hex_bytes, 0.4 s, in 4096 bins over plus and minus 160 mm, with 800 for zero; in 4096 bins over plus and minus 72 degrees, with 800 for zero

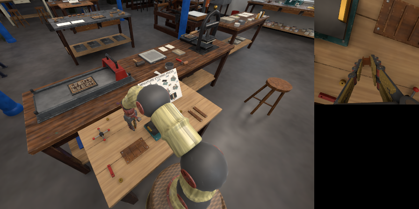R -186 854 516, 0 100 0, -51 0 -86, 24. Base. Head -29 48. Camera 906, 0 75 66, 100 0 0

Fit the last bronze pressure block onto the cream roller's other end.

91764C5B88037FB67BFF0800800800800800
